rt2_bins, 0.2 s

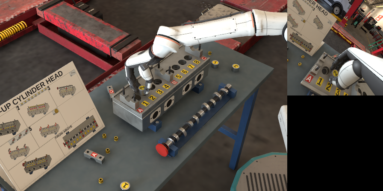R 775 -21 158, -8 6 -99, 79 -60 -10, 24, tips 21 40 176, 34 82 178, 9 89 178, -14 61 79, -31 59 72. Base. Camera 691 1104 1178, 5 -73 -68, -100 -7 0

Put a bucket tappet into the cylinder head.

0 126 129 126 120 116 130 237 128 128 128 128 128 128 128 128 128 128 128 128 128 128 128 128 128 128
